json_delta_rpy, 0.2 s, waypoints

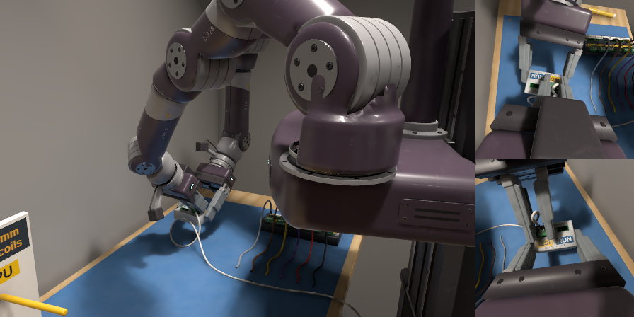R 362 -258 67, 30 70 -65, 92 -39 0, 74. L 352 -238 92, -29 -64 -71, -92 39 3, 19. Base. Camera 87 665 493, 18 -94 -29, -98 -19 2

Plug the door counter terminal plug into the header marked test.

{"right": {"position": {"x": -0.6, "y": 0.0, "z": 0.6}, "rotation": {"roll": 0.5, "pitch": 0.2, "yaw": 0.3}, "grip": 0.68}, "left": {"position": {"x": -0.9, "y": -0.8, "z": 2.9}, "rotation": {"roll": 0.2, "pitch": -0.4, "yaw": -0.1}, "grip": 0.00}, "base": {"forward": 0.0, "left": 0.2, "turn_left": 0.0}}
